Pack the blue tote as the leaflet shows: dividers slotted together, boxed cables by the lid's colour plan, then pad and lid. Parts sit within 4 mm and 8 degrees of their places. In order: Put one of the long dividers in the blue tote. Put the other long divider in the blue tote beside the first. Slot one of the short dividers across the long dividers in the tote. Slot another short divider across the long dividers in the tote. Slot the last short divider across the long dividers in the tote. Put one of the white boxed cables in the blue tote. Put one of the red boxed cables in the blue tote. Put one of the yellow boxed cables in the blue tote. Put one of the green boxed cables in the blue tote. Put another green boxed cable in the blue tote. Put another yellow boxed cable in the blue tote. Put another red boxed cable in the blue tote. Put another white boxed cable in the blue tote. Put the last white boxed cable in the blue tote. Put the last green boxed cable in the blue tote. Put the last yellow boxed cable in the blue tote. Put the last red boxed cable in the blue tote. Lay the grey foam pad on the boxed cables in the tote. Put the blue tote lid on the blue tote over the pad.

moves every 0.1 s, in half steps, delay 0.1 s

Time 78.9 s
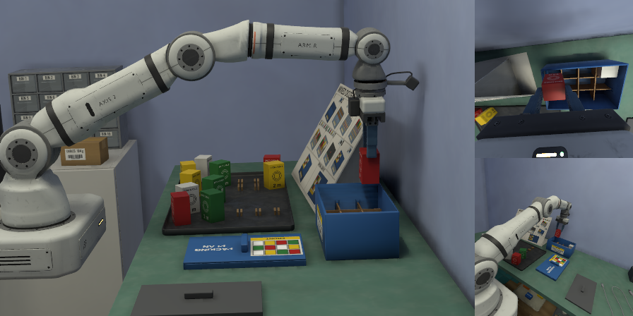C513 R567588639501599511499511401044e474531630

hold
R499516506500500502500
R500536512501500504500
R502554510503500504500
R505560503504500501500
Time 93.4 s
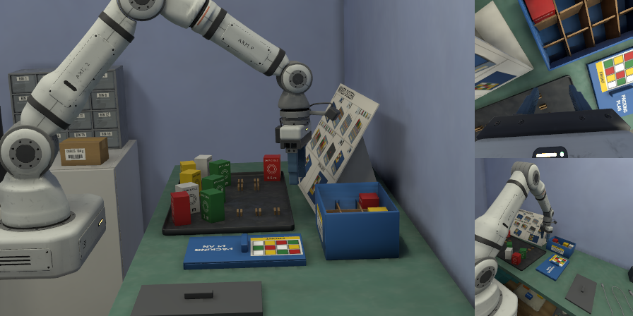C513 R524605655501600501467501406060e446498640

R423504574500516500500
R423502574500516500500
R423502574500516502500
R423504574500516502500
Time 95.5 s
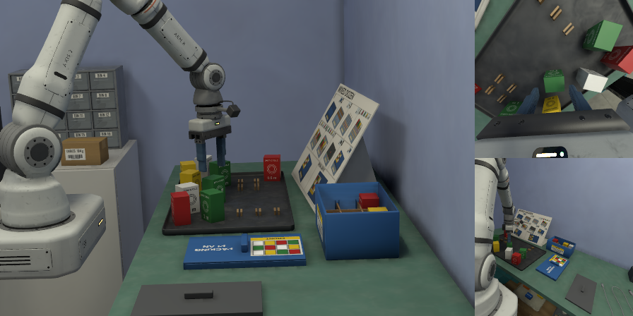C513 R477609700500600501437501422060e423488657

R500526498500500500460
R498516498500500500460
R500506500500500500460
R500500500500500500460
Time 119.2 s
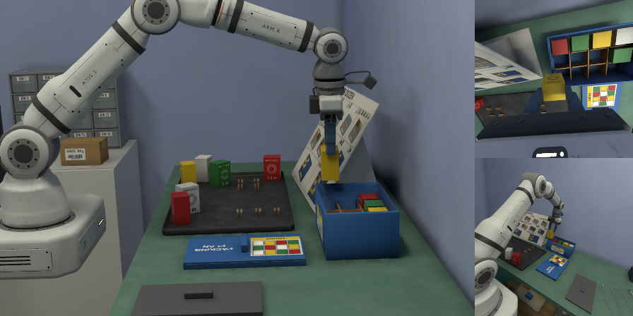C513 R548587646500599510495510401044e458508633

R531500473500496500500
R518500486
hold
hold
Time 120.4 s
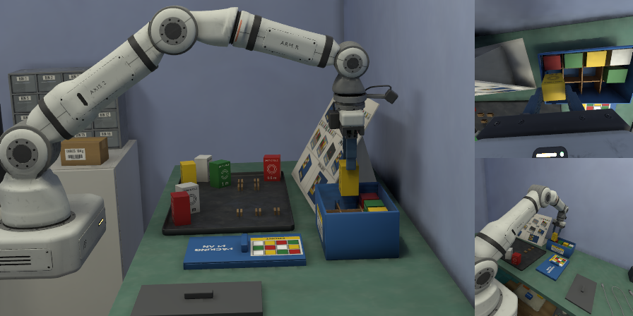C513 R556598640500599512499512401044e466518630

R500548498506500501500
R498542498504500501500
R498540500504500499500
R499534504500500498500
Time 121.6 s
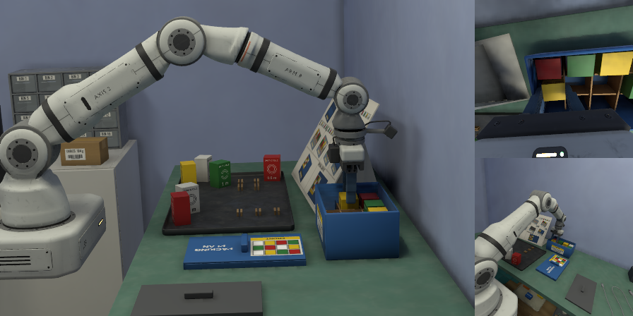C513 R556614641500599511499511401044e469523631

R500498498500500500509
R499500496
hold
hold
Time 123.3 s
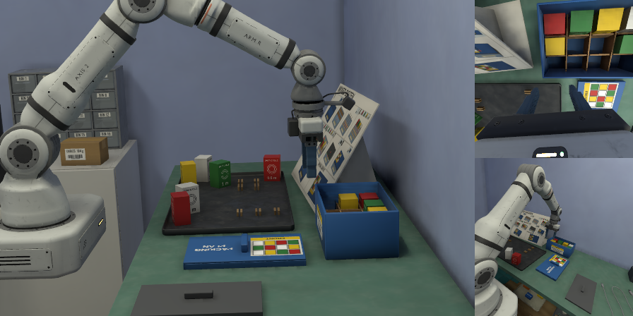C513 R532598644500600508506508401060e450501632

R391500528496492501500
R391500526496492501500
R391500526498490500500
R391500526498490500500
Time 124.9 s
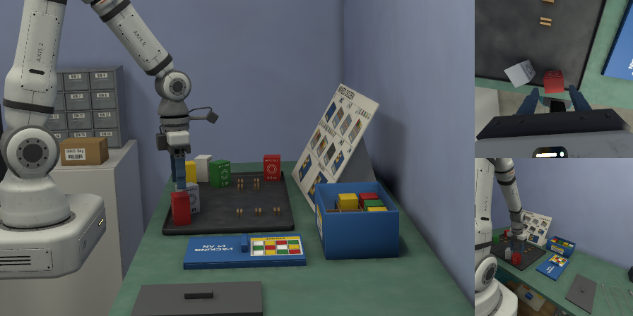C513 R460608661500600501524501403060e404478637

hold
hold
R502516500
R502530500
R502534500
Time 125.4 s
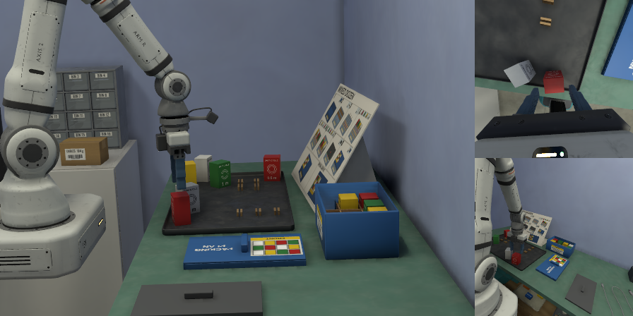C513 R460610661500600501524501403060e407479638

R500526500500500500460
R500514500500500500460
R500506500500500500460
R500500500500500500460
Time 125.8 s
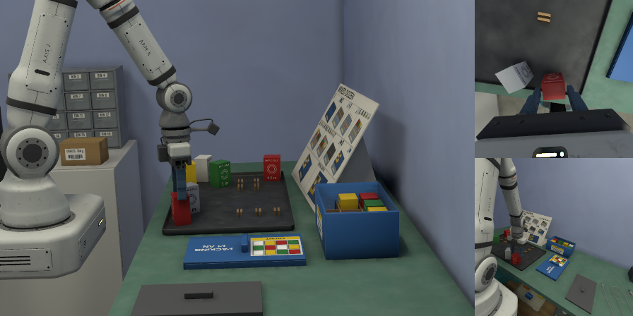C513 R460615661500600501524501403048e411480640

R500500500500500500490
R500500500500500500490
R500500500500500500490
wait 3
R500480500
R502454500
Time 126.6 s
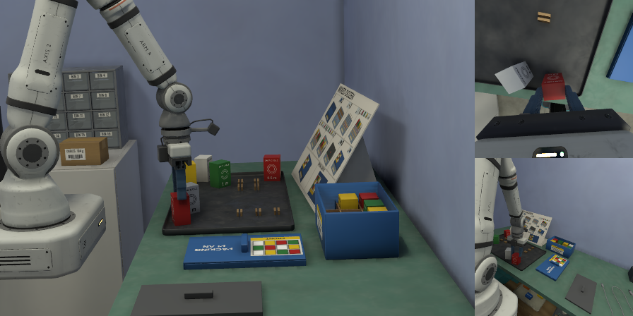C513 R460614661500600500524501403044e411480640

R502422498
R509404494500502500500
R535406483500504500500
R562424471500504500500
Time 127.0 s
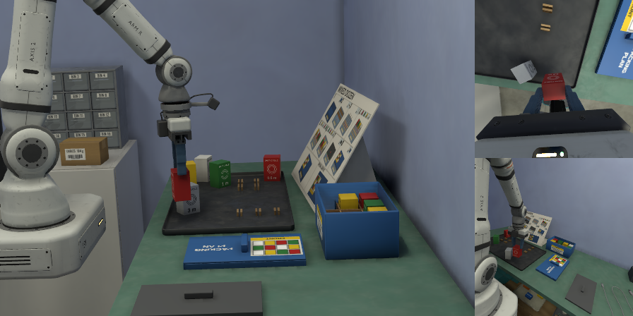C513 R463595659500600501523501403044e396477633

R586450460500506500500
R597470452498508500500
R600488450498508500500
R602496449500508498500
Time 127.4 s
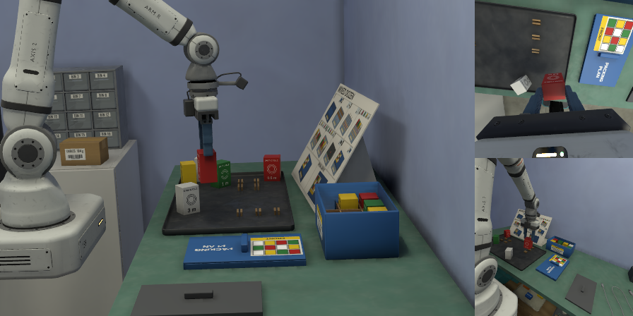C513 R480587651500600501519501402044e402478633

R602500449500508498500
R602502449498508498500
R604504451498508498500
R604504451500508500500
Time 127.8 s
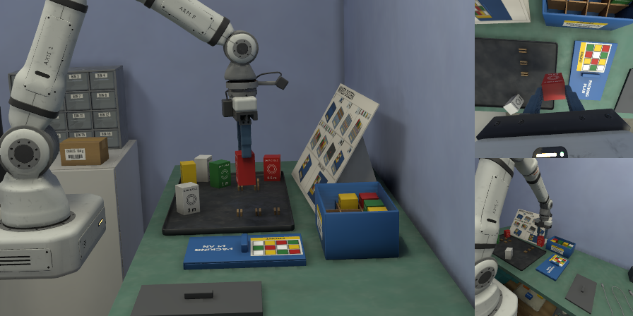C513 R502587640500600501513501401044e419482632

R602502449500508500500
R602502449500508498500
R600502451500508498500
R602502451500508498500
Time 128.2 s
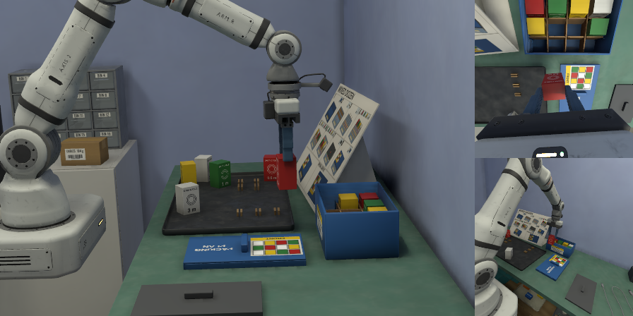C513 R524587630500600501507501400044e437491629

R602504451500508498500
R600502451500508498500
R589502456500508498500
R574502463
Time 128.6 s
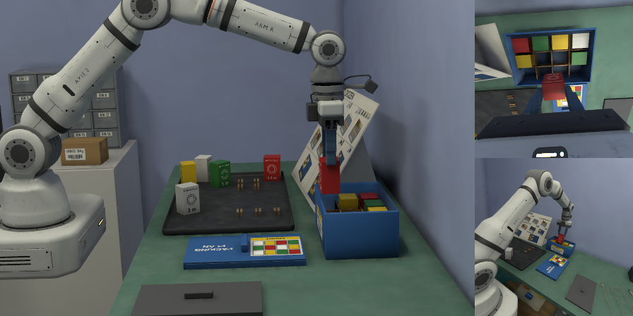C513 R548588618500600501501501400044e457508623

R552502475500504498500
R531500484
R515498493
hold
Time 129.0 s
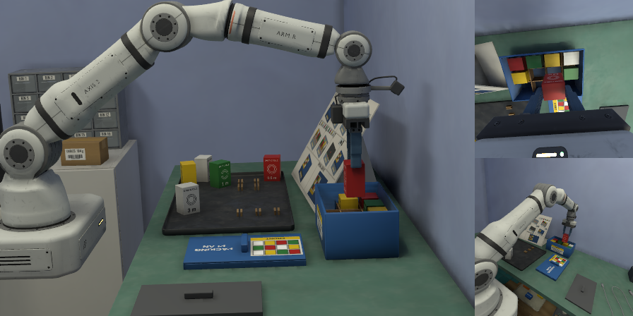C513 R556588614501600501499501400044e463515621

hold
hold
hold
R500516502498500502500
R502534502499500504500
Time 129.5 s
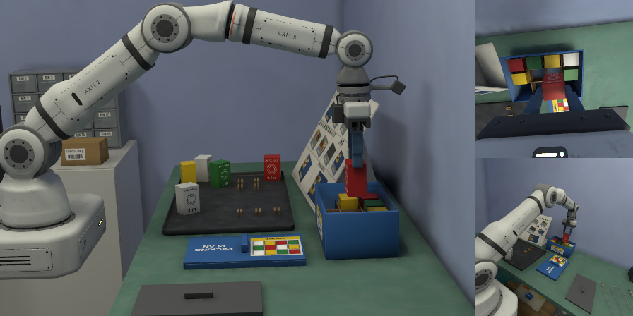C513 R556589614501600501499501400044e464516621

R502550502
R500556500
R498558500
R500556500
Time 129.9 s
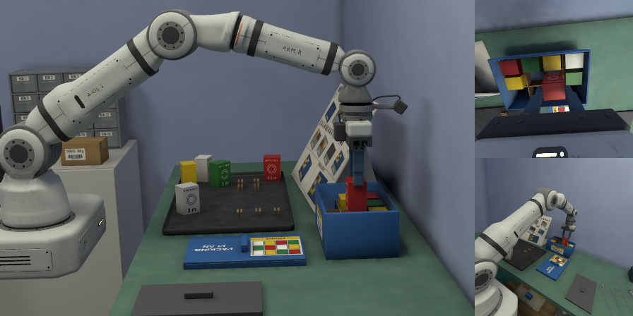C513 R556601615499600500499500400044e467520621

R500552500
R498546500
R498536500
R500526500
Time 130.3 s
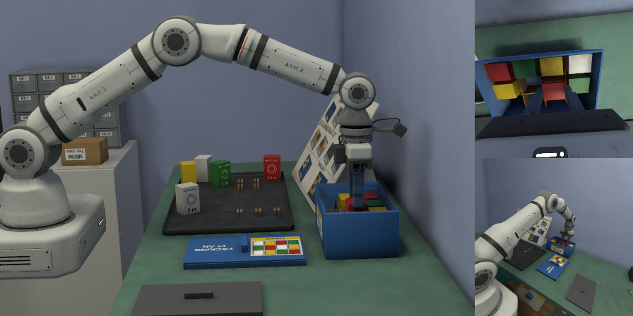C513 R556610615499600500499500400044e469522621

R500512500
R500504500
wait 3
R498498498
R496498499
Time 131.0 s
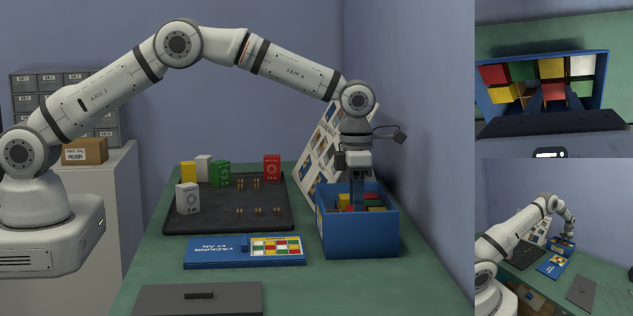C513 R556613615499600500499500400044e469524621

hold
R498500500500500502514
R500500500500500502508
hold
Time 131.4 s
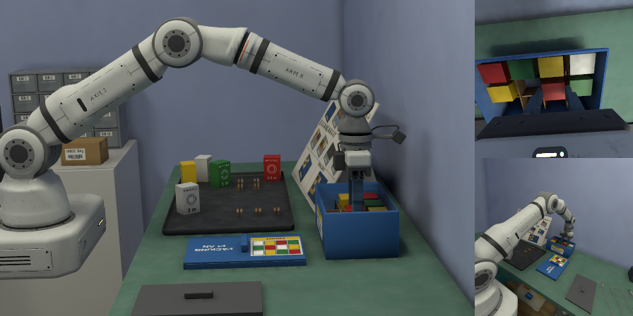C513 R556613615498600501499500400044e469524621

hold
hold
hold
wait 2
R500480500
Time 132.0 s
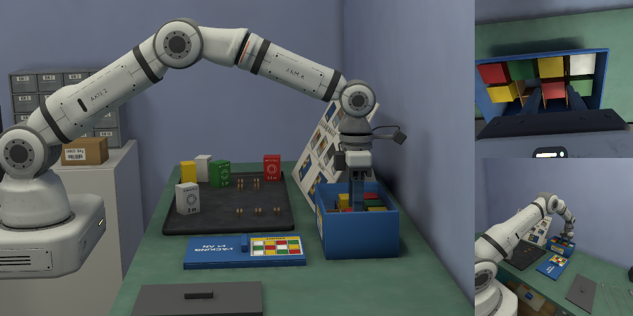C513 R556613615498600501499501400052e469524621

R495460505500502500508
R466454525500510498500
R438462545500518498500
R418476559500524500500
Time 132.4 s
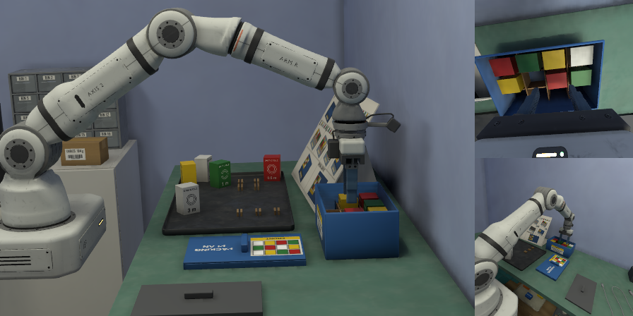C513 R551606618499600500494500400060e466518622

R413492564500526500500
R411502565500526500500
R411502565500526500500
R411502565500528502500
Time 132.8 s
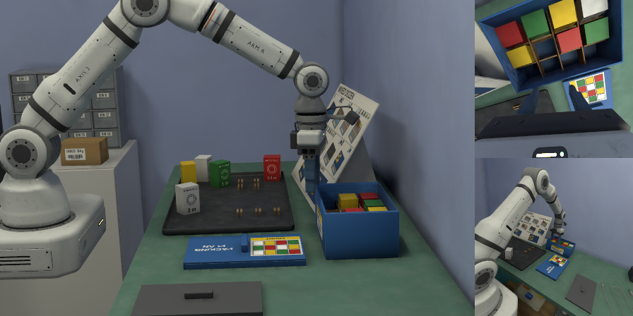C513 R533604631500600500475500403060e453503629

R411504565502528502500
R411504565502526500500
R411502565500526500500
R411504565500526502500
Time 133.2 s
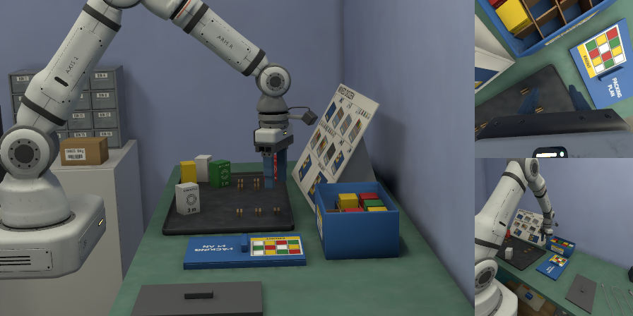C513 R513605645500600501456501410060e440493634

R413504564500526502500
R413504564500528500500
R411504567500528500500
R411504567502526500500
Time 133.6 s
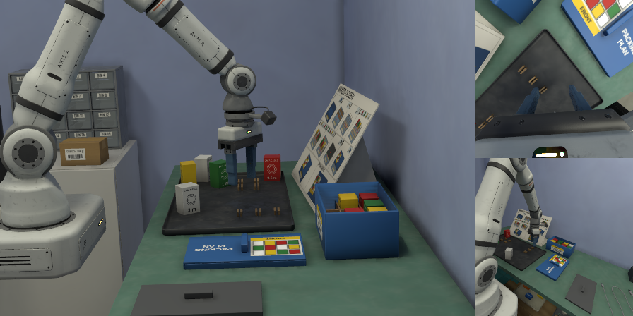C513 R494606659500600500438500421060e428487640

R413504564502526502500
R411502565500526502500
R415502564500526500500
R423504556502524500500
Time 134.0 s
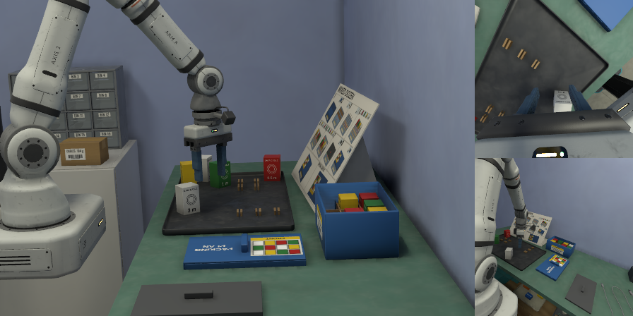C513 R475607673500600500424500435060e418483644

R436504545502520502500
R456502533500514502500
R474500522500508502500
R487500509
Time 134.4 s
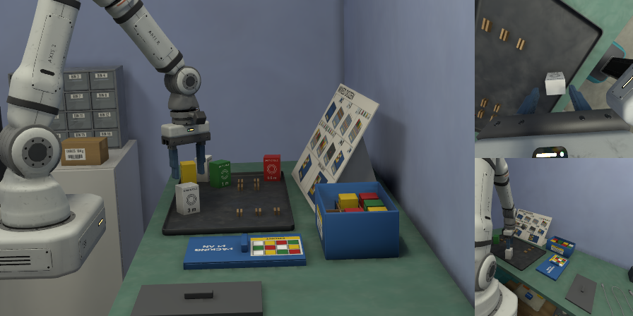C513 R462608682500600500416500446060e410481646

hold
hold
hold
hold
R502516500
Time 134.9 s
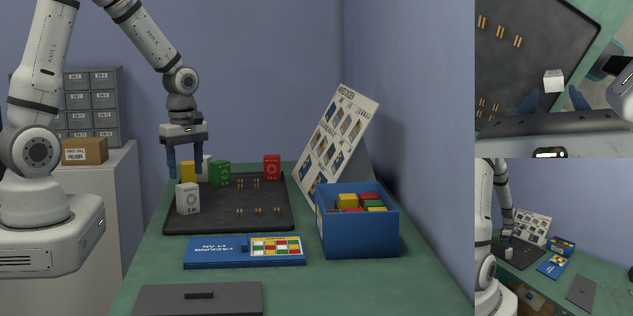C513 R462608682500600501416500446060e410481646

R502532498
R502534498
R500526498500500498460
R500514498500500498460
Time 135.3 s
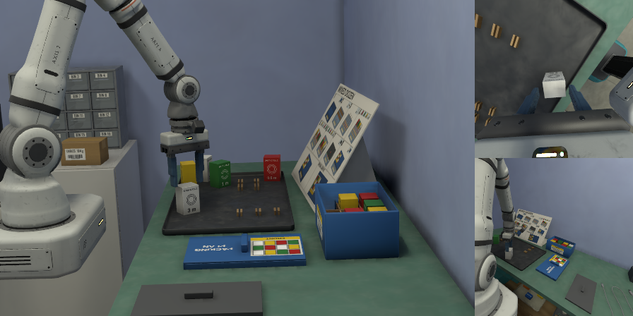C513 R462614682500600501416500446060e414483649

R500506498500500500460
R500502500500500500460
R500500500500500500490
R500500500500500500490
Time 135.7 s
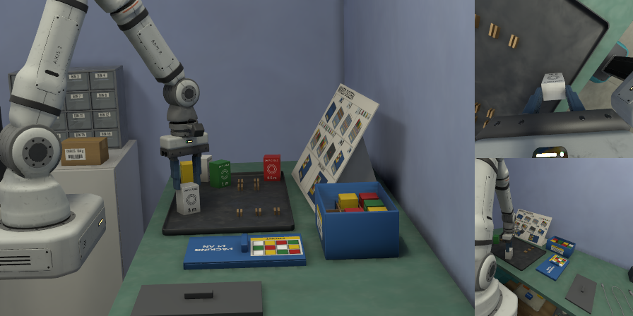C513 R462615682500600501416501446045e415483649

R500500500500500500490
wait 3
R500480500
R500454500
R502422498
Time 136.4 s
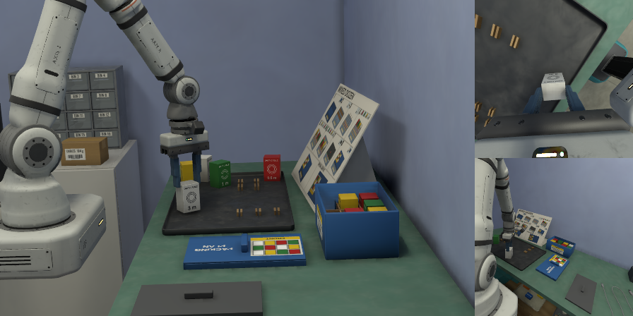C513 R462612682500600501416501446045e414483649

R509402494500498500500
R535404481500490500500
R562422465500482500500
R584450453500476500500
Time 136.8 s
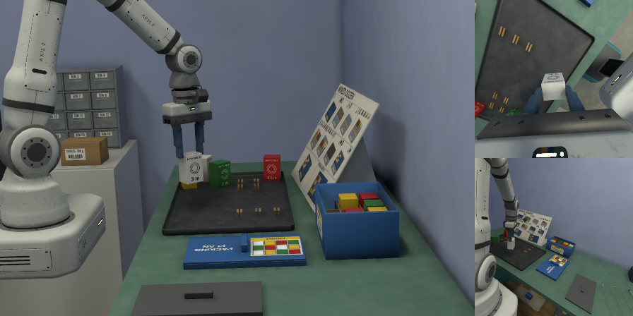C513 R467593679501600501419501442045e404479641

R593472447498472500500
R597488444498470500500
R601496443500470498500
R600502441500470498500
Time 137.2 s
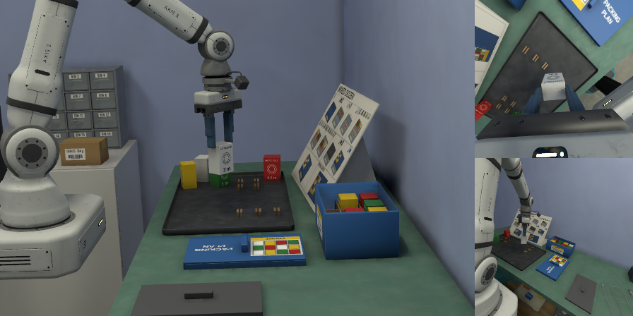C513 R490587666500600501435501424045e414481639

R600504441498470498500
R601504443498470498500
R601502443500470498500
R599502444500470500500
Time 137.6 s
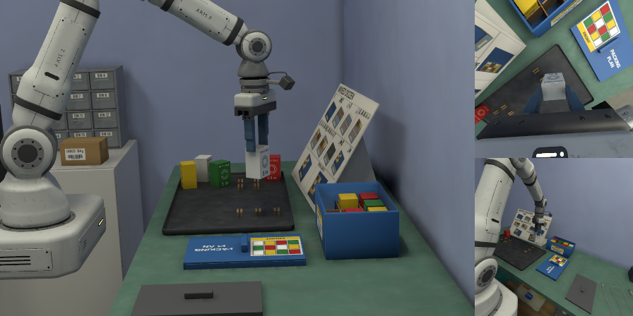C513 R512587654500600501453501412045e430487637

R599504444500470500500
R599504444500470498500
R599502444500470498500
R599502444498470498500
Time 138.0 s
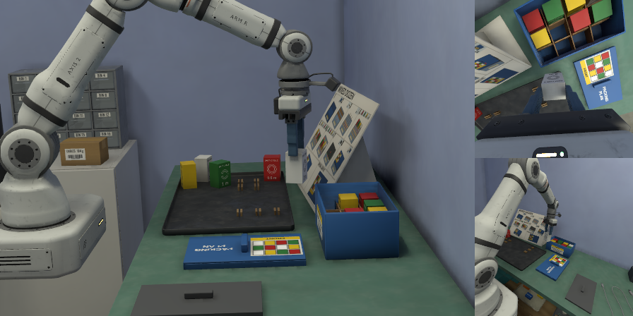C513 R530588643500600501471501404045e442494635

R599504444498470498500
R588502450500474498500
R573500457500478498500
R551500471500484498500
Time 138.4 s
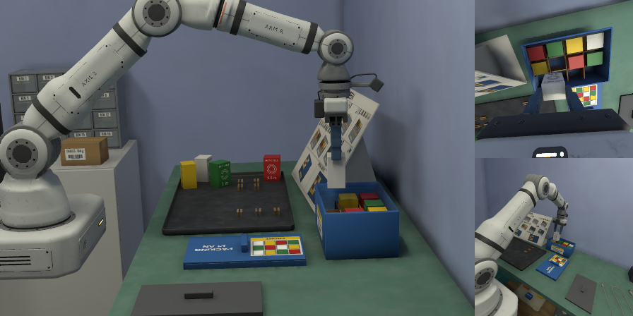C513 R552588631500600501494501400045e461511629

R531502484500490500500
R513500493
R504498497
hold
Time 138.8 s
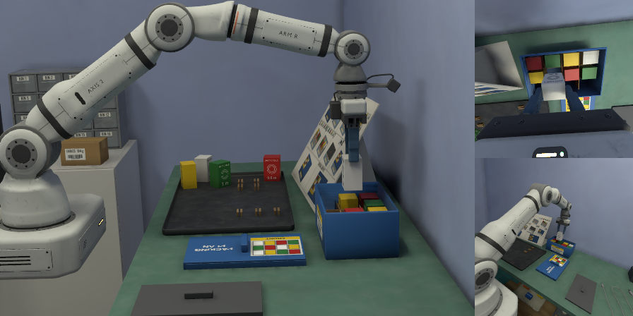C513 R556588629500600501499501400045e464516628

hold
hold
R500514500
R500532498
R500548498
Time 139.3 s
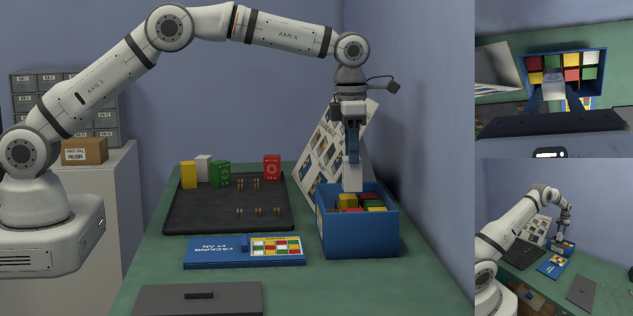C513 R556590629500600501498501400045e464516628

R500556500
R498558500
R498556500
R498550500
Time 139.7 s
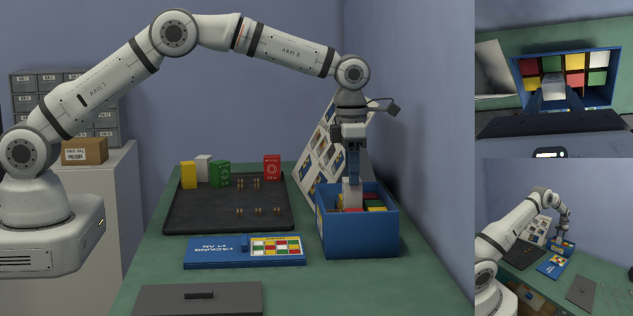C513 R556602629500600501498501400045e466519628

R500544500
R500534500
R500526500
hold
